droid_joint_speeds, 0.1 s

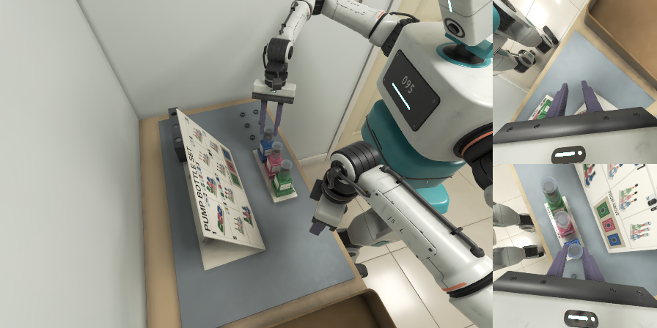R joints 104 42 -105 108 101 -66 -12, 452 -106 162, 7 26 -96, 97 -25 1, 35. L joints 104 61 -98 126 98 -89 -144, 358 240 178, 0 0 -100, 49 87 0, 35. Torso joints 373. Base. Camera 541 467 754, -1 -59 -81, -100 3 -1

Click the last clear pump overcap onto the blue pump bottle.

[-0.03, 0.01, -0.01, 0.00, -0.03, 0.03, -0.01, 0.78, 0.01, 0.00, 0.00, 0.01, 0.01, -0.01, 0.00, 0.73, -0.002, 0.000, 0.000, 0.00]
